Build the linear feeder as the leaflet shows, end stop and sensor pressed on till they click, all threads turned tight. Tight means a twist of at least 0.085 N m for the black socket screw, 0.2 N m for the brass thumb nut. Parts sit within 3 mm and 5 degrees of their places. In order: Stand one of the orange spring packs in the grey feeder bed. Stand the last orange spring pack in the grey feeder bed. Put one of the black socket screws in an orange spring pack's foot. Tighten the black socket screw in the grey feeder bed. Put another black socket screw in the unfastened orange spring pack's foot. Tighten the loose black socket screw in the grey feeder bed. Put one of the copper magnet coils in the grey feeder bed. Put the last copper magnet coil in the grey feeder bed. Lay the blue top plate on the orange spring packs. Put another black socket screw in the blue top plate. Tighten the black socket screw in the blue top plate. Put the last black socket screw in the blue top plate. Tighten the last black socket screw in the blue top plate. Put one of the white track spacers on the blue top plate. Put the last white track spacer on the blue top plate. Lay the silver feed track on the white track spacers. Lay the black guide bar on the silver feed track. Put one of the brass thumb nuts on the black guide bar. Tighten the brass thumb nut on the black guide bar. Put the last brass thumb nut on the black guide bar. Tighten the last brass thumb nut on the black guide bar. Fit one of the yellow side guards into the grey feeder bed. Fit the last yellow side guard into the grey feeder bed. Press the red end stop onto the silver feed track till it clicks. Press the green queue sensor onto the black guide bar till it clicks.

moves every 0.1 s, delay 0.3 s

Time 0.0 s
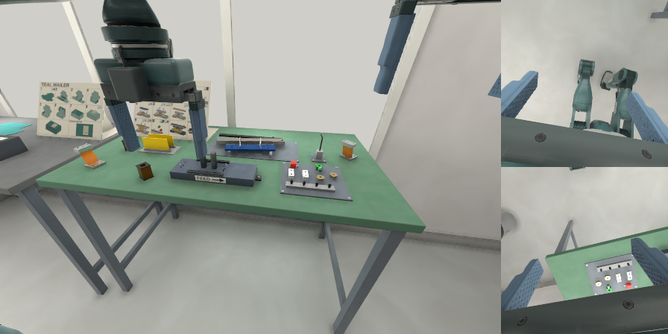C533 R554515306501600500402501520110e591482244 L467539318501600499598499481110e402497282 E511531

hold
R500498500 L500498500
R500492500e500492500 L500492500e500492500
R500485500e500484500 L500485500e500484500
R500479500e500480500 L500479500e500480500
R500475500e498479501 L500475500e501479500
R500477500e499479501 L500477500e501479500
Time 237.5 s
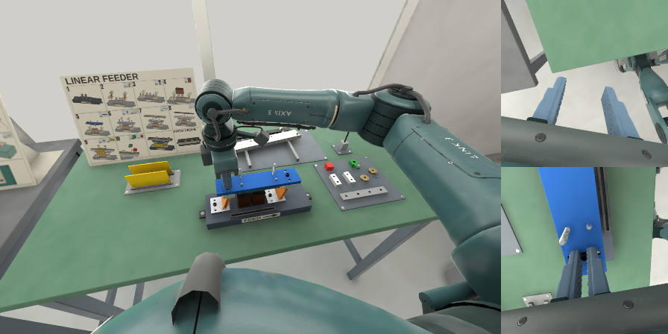C547 R485597325500600500525500403013e561546320 L385572280500600501597500475045e367540211 E489545

R500501500500478500500
R500500500499458500500
R500500500499448500500
R500500500500447501500
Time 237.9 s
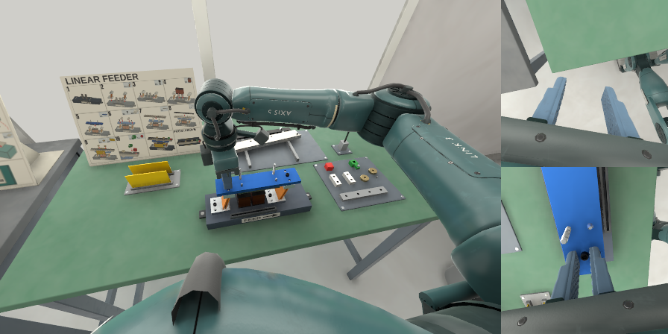C547 R485597325500600500532500405015e561546320 L385572280500600501597500475045e367540211 E489545

R500500500500447501500
R500500500500447500500
R500500500500447500500
R500500500499447500500
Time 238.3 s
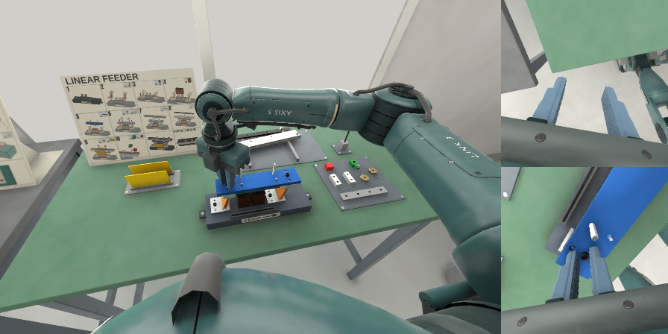C547 R485597325500600500589500454015e561546320 L385572280500600501597500475045e367540211 E489545

R500500500499447500500
R500500500500447500500
R500500500500447500500
R500500500500447500500
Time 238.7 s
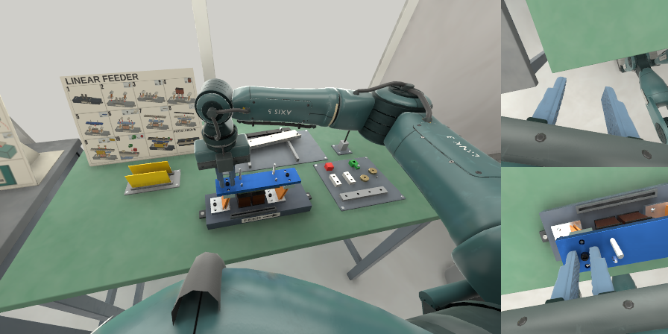C547 R485597325500600500595500532015e561546320 L385572280500600501597500475045e367540211 E489545

R500500500499447501500
R500500500499447501500
R500500500500447500500
R500500500500447500500
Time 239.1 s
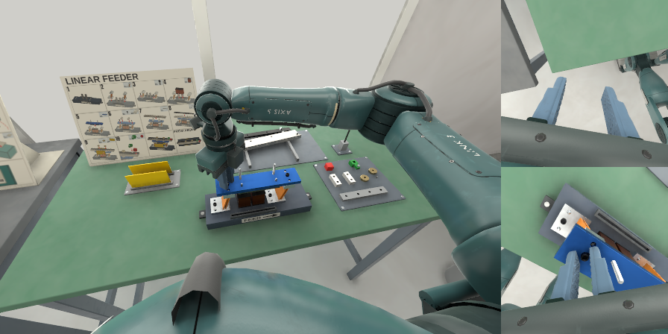C547 R485597325500600500542500591015e561545320 L385572280500600501597500475045e367540211 E489545

R500500500499447500500
R500500500499447500500
R500500500500447500500
R500500500500447501500
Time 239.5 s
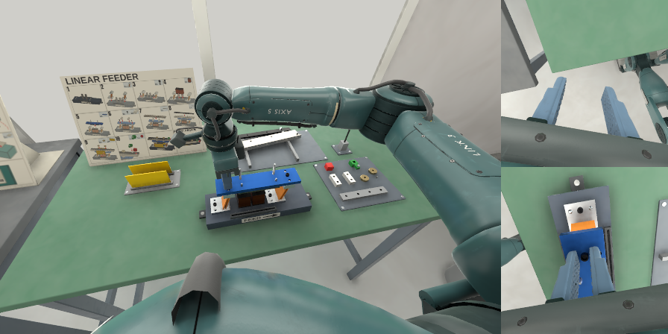C547 R485597325500600500464500593015e561545320 L385572280500600501597500475045e367540211 E489545

R500499500499447501500
R500500500499447500500
R500500500500447500500
R500500500500447500500
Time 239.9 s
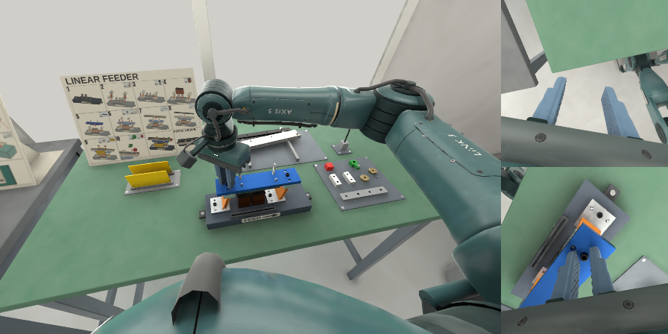C547 R485597325500600500407500538015e561545320 L385572280500600501597500475045e367540211 E489545

R500500500500447500500
R500500500500449500500
R500500500500461500500
R500500500499476500500
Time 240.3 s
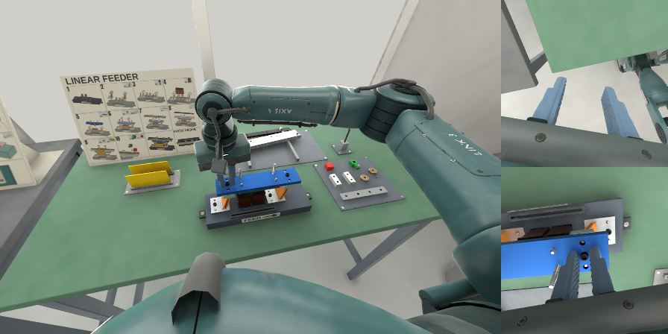C547 R485597325500600500408500460015e561544320 L385572280500600501597500475045e367540211 E489545

R500500500499489500500
R500500500500497500500
hold
R500500500500500500485
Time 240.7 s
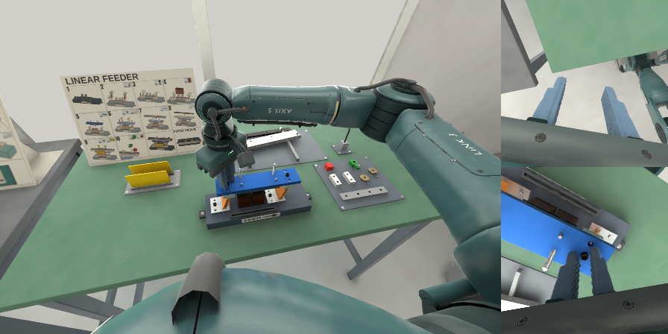C547 R485597325500600500440500420015e561544320 L385572280500600501597500475045e367540211 E489545

hold
hold
hold
hold
